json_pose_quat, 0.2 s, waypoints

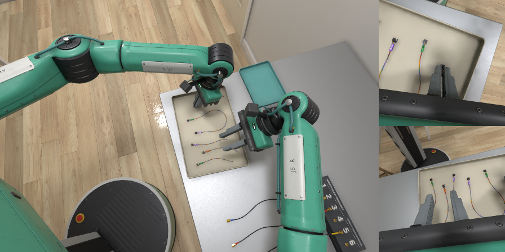R 578 -202 92, -58 46 -67, 61 79 0, 30. L 645 -37 26, -29 16 -94, 48 88 1, 4. Camera 401 -262 685, 23 27 -93, 65 -76 -6
{"right": {"position": [0.578, -0.202, 0.092], "rotation": [0.384, -0.297, -0.864, -0.132], "gripper": 0.030}, "left": {"position": [0.645, -0.037, 0.026], "rotation": [0.161, -0.241, -0.956, -0.045], "gripper": 0.004}}

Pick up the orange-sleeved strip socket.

{"right": {"position": [0.578, -0.203, 0.092]}, "left": {"position": [0.644, -0.037, 0.054], "rotation": [0.161, -0.230, -0.959, -0.037], "gripper": 0.000}}
